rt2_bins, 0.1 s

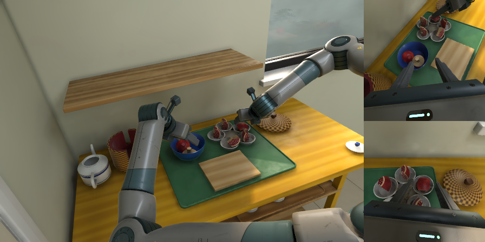R 726 -181 80, 64 -32 -70, -46 -89 -1, 71. L 699 165 159, 26 -57 -78, -91 -41 0, 70. Base. Camera 85 535 697, 73 -43 -53, -55 -83 -10

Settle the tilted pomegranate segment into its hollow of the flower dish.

0 117 134 136 134 137 130 96 128 128 128 128 128 128 117 128 128 128
